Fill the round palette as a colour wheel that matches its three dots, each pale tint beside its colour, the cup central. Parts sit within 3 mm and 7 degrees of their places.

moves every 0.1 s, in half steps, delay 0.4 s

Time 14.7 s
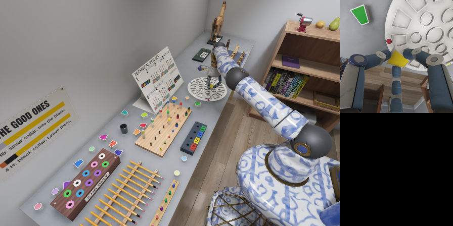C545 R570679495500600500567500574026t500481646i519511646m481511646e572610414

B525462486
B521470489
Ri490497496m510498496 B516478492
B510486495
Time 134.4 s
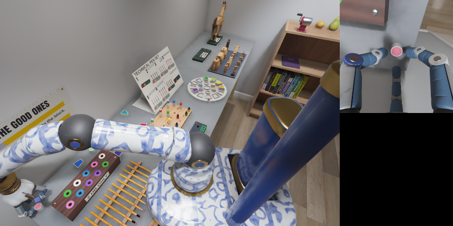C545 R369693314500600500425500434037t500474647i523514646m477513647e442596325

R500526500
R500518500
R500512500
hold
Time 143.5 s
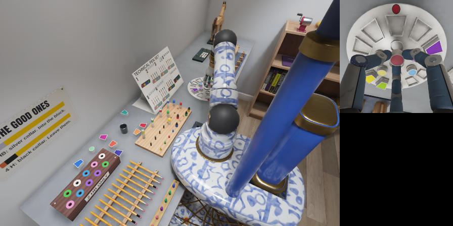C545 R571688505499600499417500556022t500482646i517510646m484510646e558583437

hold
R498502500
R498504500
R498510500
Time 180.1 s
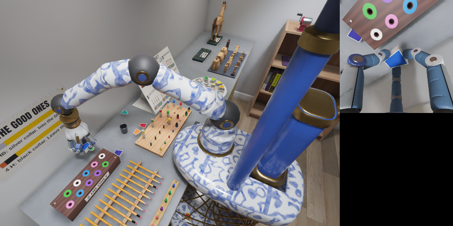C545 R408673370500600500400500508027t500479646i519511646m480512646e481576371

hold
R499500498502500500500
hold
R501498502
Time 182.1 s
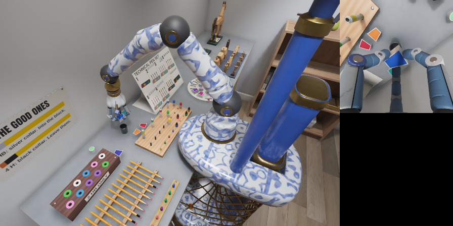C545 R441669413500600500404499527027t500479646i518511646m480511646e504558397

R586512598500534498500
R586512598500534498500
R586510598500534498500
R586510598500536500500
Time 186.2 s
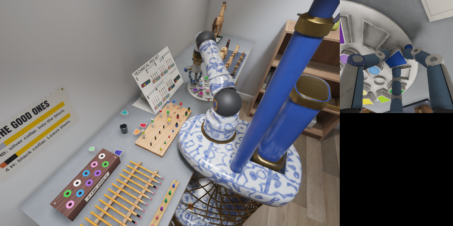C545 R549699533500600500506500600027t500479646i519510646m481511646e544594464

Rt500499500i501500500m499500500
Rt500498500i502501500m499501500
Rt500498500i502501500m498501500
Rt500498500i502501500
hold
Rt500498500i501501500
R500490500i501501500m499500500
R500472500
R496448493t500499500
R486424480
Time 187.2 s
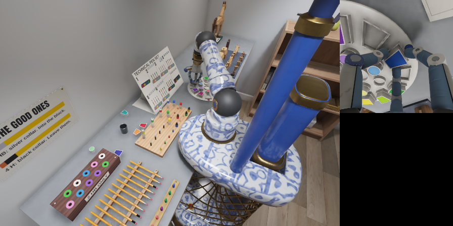C545 R549699533500600500506500600034t500475646i522512646m478513646e544594464

R467418455498498500500
R448430424
R432452404498498500500
R425474394498496500500
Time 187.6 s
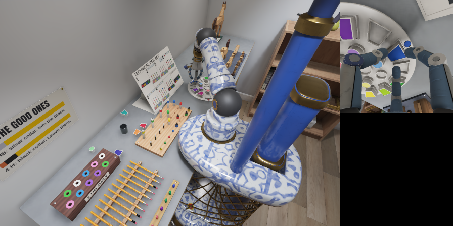C545 R549691532500600500506500600036t500474647i523513646m478513646e543590462

R419490392498496500500
R417496392498496500500
R417498392498494500500
R416498394498494500500
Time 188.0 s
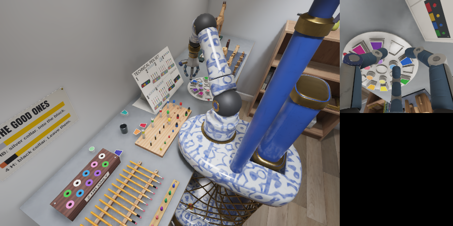C545 R537678515500600501505499600036t500473647i523513646m478513646e537571450

R414498395498494500500
R412498397498494500500
R411498399498494500500
R411498401
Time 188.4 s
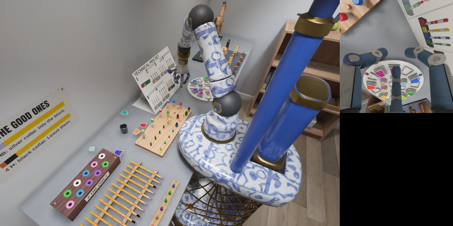C545 R519677492500600501501499600036t500473647i523513646m478513646e529559434

R408498402498496501500
R408500402498494501500
R408500404498494500500e463502446
R405500405500494500500e462506446
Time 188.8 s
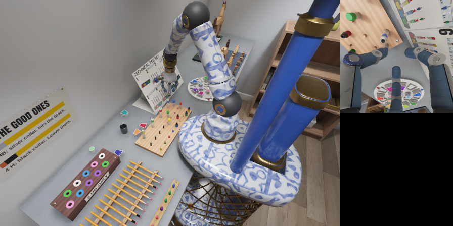C545 R499676469500600501497499600036t500473647i523513646m478513646e523554421

R403500407500494502500e463510450
R405502407498494501500
R402502409498494500500
R400502410500494500500
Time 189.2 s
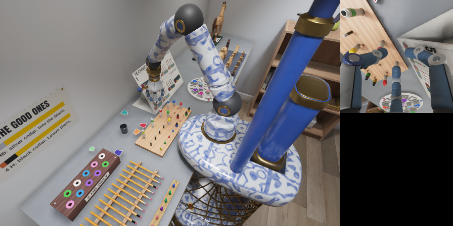C545 R479676448501600500493500600036t500473647i523513646m478513646e515553408

R400502412500494502500
R400502412498494501500
R399502414498494501500
R399504416500496502500
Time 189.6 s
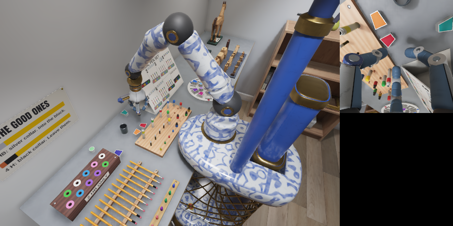C545 R457677428501600500488500599036t500473647i523513646m478513646e507556397

R396504418500496502500
R394504419500496502500
R397510424500496502500
R406524430500496502500
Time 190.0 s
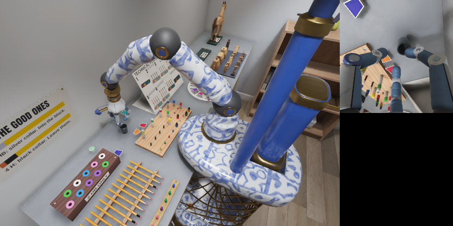C545 R435677408501600500484500599036t500473647i523513646m478513646e497564388

R425540445
R447554465
R471554485
R486544497
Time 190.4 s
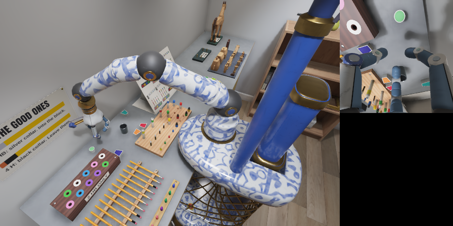C545 R412679391501600501481500598036t500473647i523513646m478513646e486579380

R496528501
R500512502
hold
hold
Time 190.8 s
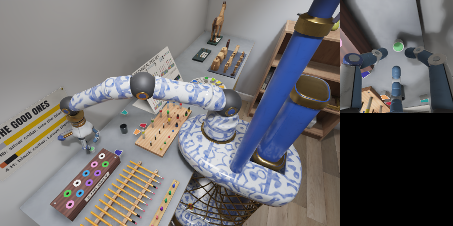C545 R403690383501600501480500598036t500473647i523513646m478513646e478596378

hold
hold
R500506502
R499512504
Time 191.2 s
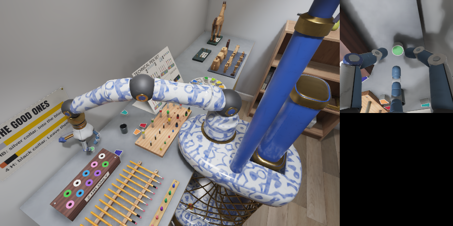C545 R402693383500600500481500598036t500473647i523513646m478513646e477599378

R499520504
R500526502
R500530500
R500526500
R500520500
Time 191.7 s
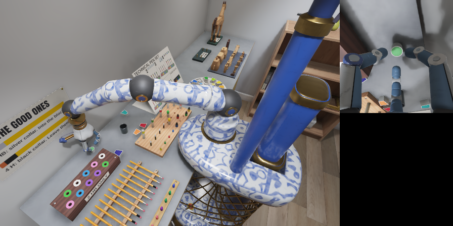C545 R402694384500600500481500598036t500473647i523513646m478513646e477600378

R500512500
hold
R500500500
R500500500
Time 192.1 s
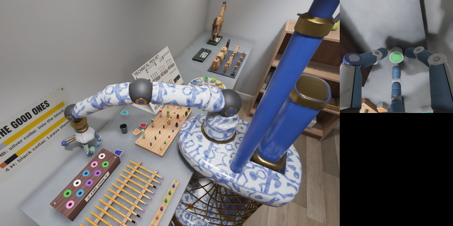C545 R402700384501600500480500598036t500473647i523513646m478513646e476604379

hold
Rt500503500i498499500m501499500
Rt500505500i496498500m503498500
Ri496498500
Rt500505500i496498500m503498500
Rt500505500i496498500m503498500
Rt500505500i496498500m503498500
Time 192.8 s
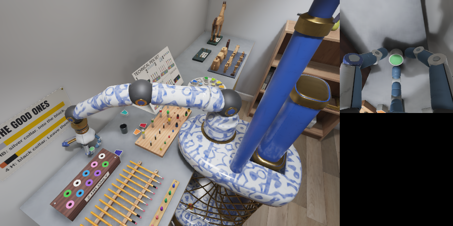C545 R402702384500600500480500598036t500474646i523513646m478513646e476605379

Rt500505500i496498500m503498500
Rt500502499i497498499m502499499
Rt500505497i493496496m507496497
Rt500506497i492495495m508495496
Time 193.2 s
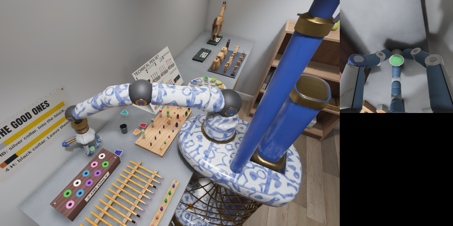C545 R402702384500600500480500598025t500480647i518510647m481511646e475605379

R500496500t500506497
R500480500
R503460503
R515434514
R532416528
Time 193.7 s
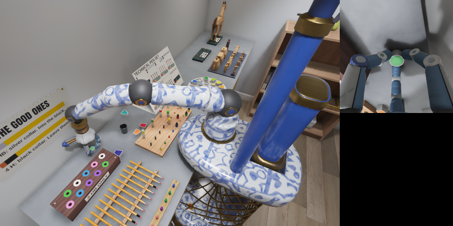C545 R402702384500600500480500598022t500482646i516510646m482510646e476605379

R558420551
R582438571500502500500
R596460582
R602476588500504498500
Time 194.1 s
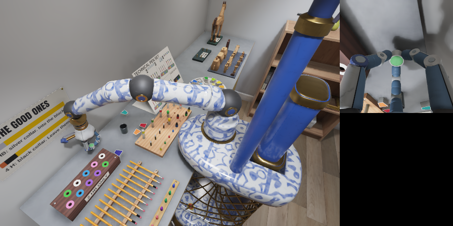C545 R403693385500600500481500598022t500482646i516510646m482510646e477597379

R604486591
R605492593500504498500
R603494592500504498500
R604494591500506498500
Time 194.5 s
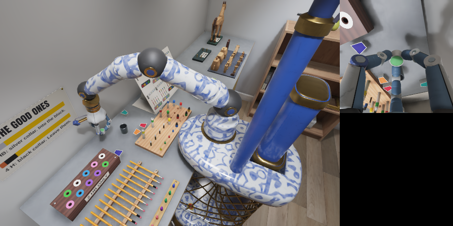C545 R419680399499600500481500598022t500482646i516510646m482510646e488575384

R604494591500506498500
R603492592500504498500
R603492592500504498500
R604494591500506498500
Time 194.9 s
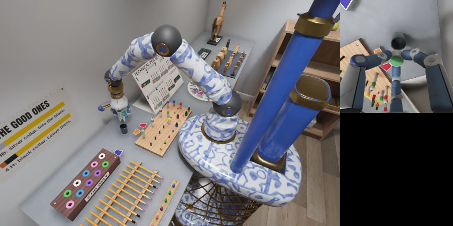C545 R442677419499600500484500599022t500482646i516510646m482510646e499562393

R602494590500506498500
R602494590500504498500
R602494590500504498500
R602494590500506498500
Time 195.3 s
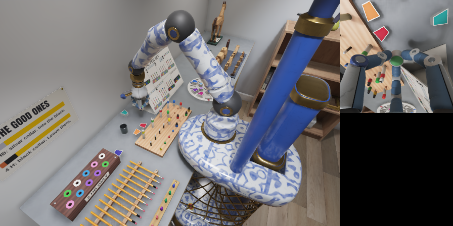C545 R465676439499600500488500599022t500482646i516510646m482510646e510555403

R602494590
R602494590502504499500
R602494590502506499500
R602494590500506498500i494496497m508496496
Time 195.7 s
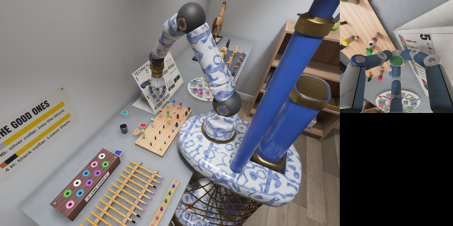C545 R487675459499600499492501600022t500482646i516510646m482510646e519552413

R602496590500504500500
R604496591502504500500
R602496588502506499500
R602494588500506498500
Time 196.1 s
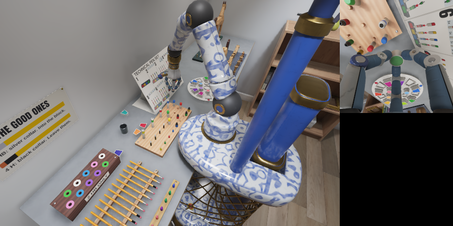C545 R510673479500600500496500600022t500482646i516510646m482510646e527553423

R602496588
R604500589502504500500
R602510588502504500500
R598524587502504499500
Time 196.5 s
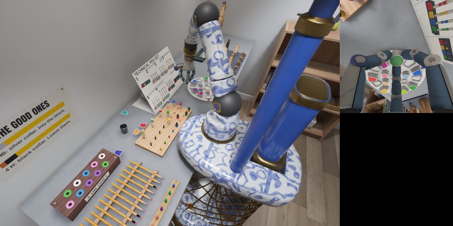C545 R533672498500600500499500600022t500482646i517509646m483510646e535558436

R587548576502504499500
R572566562
R546574542502502500500
R522574522
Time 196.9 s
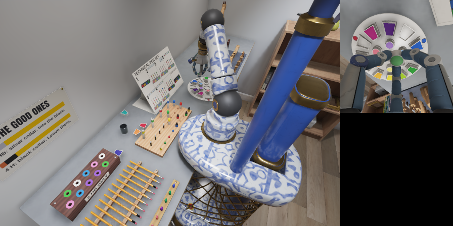C545 R555673518500600499502501600022t500482646i517509646m483510646e545568449

R506558508
R500538502
R498520500
hold
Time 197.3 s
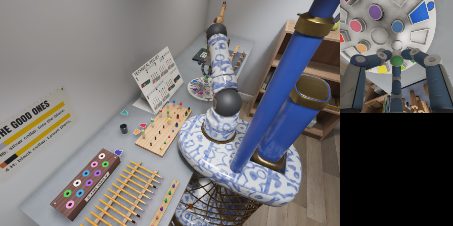C545 R571686532500600498504502600022t500482646i517509646m483510646e554586462

Ri492497497m507495497
hold
hold
hold
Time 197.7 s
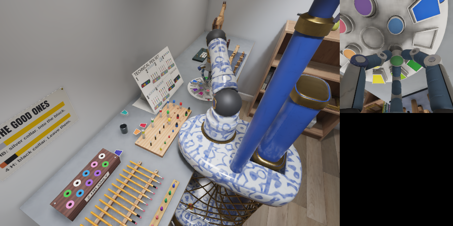C545 R572695533500600499504501600022t500482646i517509646m483510646e556592464

R499502498
R499508496
R499512496
R499516498
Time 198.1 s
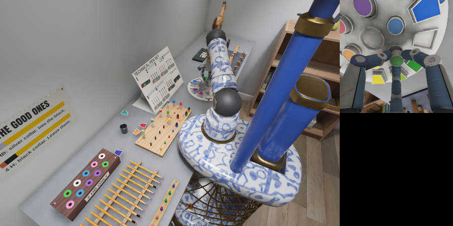C545 R572695533500600499504501600022t500482646i516510646m482510646e555591464

R500514500
R500508500
R500504500
hold
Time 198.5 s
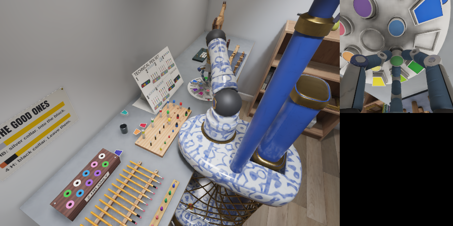C545 R572697532500600499504501600022t500482646i516510646m482510646e555592465

hold
hold
Rt500503499i497498499m504498498
Rt500499500i499500500m501500500
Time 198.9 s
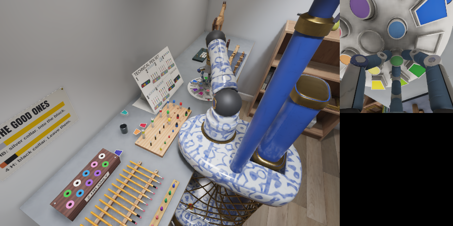C545 R572699532500600499504501600022t500482646i516510646m482510646e555593465

Ri501500500m499500500
Rt500498500i501501500m498501500
Rt500498500i502501500m498501500
Rt500497500i502502500m498501500
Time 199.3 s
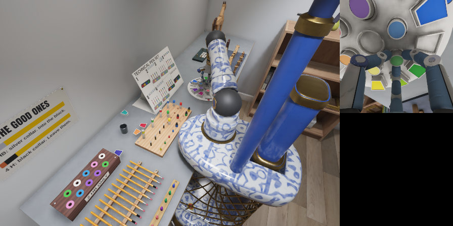C545 R572699532500600499504501600023t500482646i517510646m482510646e555593465

Rt500496500i502502500
Ri502501500
hold
Rt500499500i502500500
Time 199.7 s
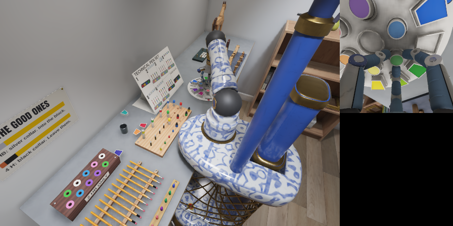C545 R572699532500600500504501600027t500479646i518511647m480511646e555593465

R500490500
R500472500m500501500
R485458484
R459452457
R434456431500498500500e448418453
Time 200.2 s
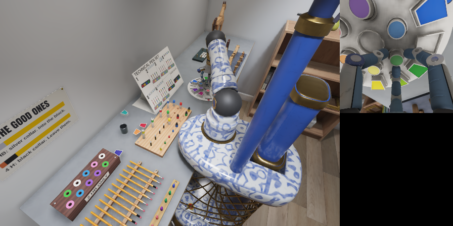C545 R572699532500600499504501600032t500476647i521512647m479512646e555593465

R416466414500494500500
R405476405498492500500
R401480405498490500500
R399480406498488500500
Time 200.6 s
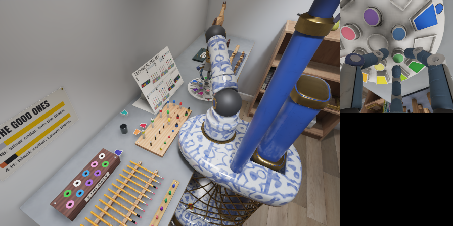C545 R568691528500600500504500600033t500475647i522512647m479513646e552584461

R399480406498488500500
R399480406498488500500
R397480408498486500500
R397480408498486500500
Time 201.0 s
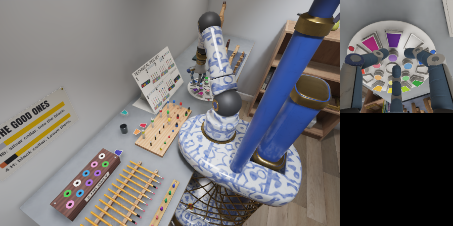C545 R548685508500600501499499600033t500475647i522512647m479513646e540568448

R399480408498486501500
R400480408498486501500
R400480408498486500500
R401480407498486500500
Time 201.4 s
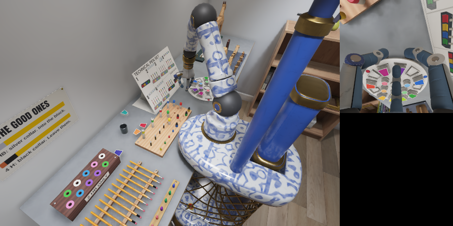C545 R526681488500600501489499599033t500475647i522512647m479513646e531557433

R403480405498486501500
R406480404498486501500
R408480402498486500500
R409482400498486500500
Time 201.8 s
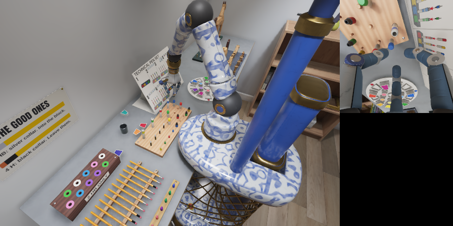C545 R504676468500600501478499598033t500475647i522512647m479513646e524552418

R412486397500486502500
R414496395500486502500
R419512392498488500500
R425534400498488500500
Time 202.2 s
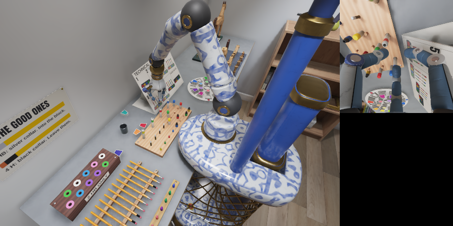C545 R483672446501600500468500595033t500475647i522512647m479513646e520549405

R440558414500490502500
R458572434500492502500
R476574461
R489566485498498501500
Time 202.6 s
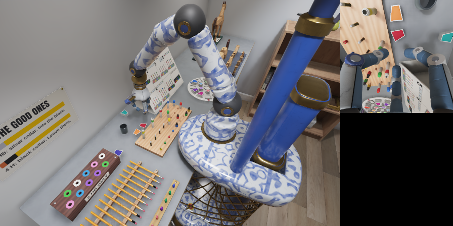C545 R464671423501600501459500591033t500475647i522512647m479513646e514550395

R497548497
R500528500
R502510500
hold
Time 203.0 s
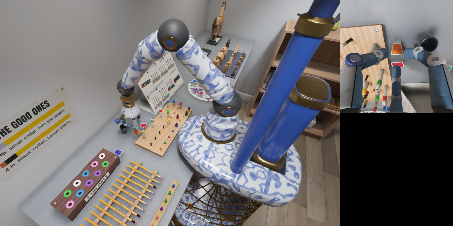C545 R454686408501600501453500588033t500475647i522512647m479513646e501559391

hold
hold
R501506502t500496500i503502500m497501500
R501514502
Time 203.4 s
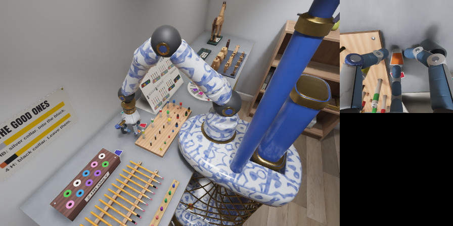C545 R454693408501600500453500588033t500475647i522512647m479513646e497563392

R500522500m497501500
R500526500
R500520500
R500514500
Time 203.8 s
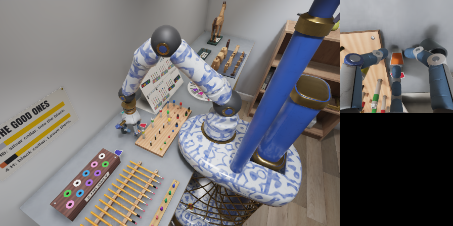C545 R454694408501600500453500588036t500474647i523513647m478513646e497563392

R495506495
R490504489m499501501
R483504484
R478504480500500502500
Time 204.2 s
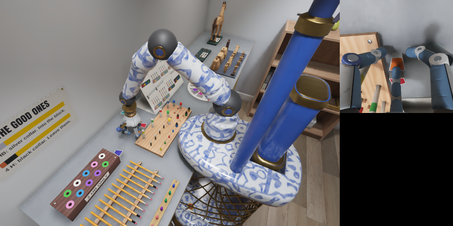C545 R454698408501600500453501588040t500472647i525514647m476514646e494567393

R476504478m499501502
R478504478
R483504484
R486504489m499501502
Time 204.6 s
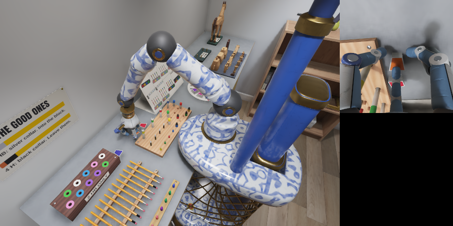C545 R451699406501600500453500588040t500472647i525514647m476514646e493568391

hold
R499506498
R500506498m499502501
hold
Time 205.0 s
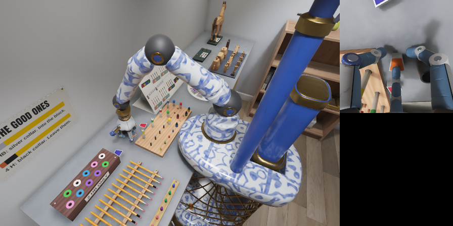C545 R447698402500600501453499588041t500472647i525514647m475514646e492569388

hold
Rm497502502
hold
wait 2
Rm496502502
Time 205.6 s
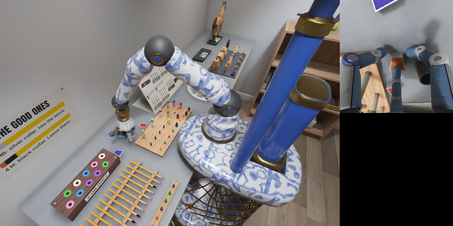C545 R447698401500600501453499588040t500472647i525514647m477514646e492569388

hold
R500504500
R500498500m495503502
R501492502
R504488507
R505490512500498500500m501499500
R508496518m503498499
R511502521
R508508516m502499499
R504514509
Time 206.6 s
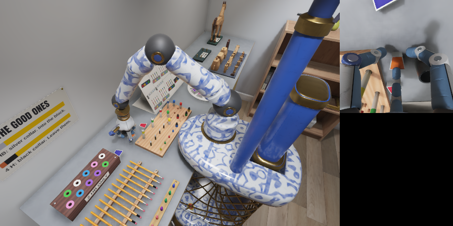C545 R447697402500600500453500588043t500472647i525514647m472516648e493568388

R501518502
R502518500
R500512500
R500508500
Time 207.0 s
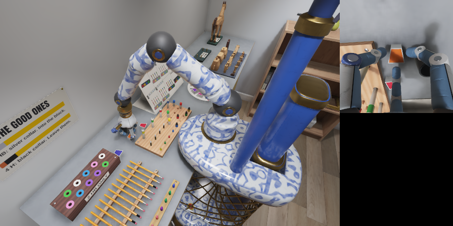C545 R449697406500600500452500588041t500472647i525514647m475514647e493568391

hold
hold
Ri499500500m501499500
Rt500505500i495498500m505497500
